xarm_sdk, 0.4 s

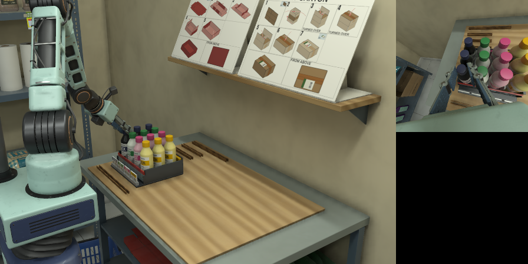R 415 419 166, 66 28 -70, 39 -92 0, 32. Base. Camera -231 -1043 726, 53 78 -34, 83 -56 -1
arm.set_servo_cartesian([414.8, 418.8, 166.2, -179.7, -45.7, 22.7])
arm.set_gripper_position(198)
base.move(0.0, 0.0, 0.0)

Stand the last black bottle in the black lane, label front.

arm.set_servo_cartesian([406.9, 416.0, 187.1, -179.7, -45.8, 22.7])
base.move(0.0, 0.2, 0.0)
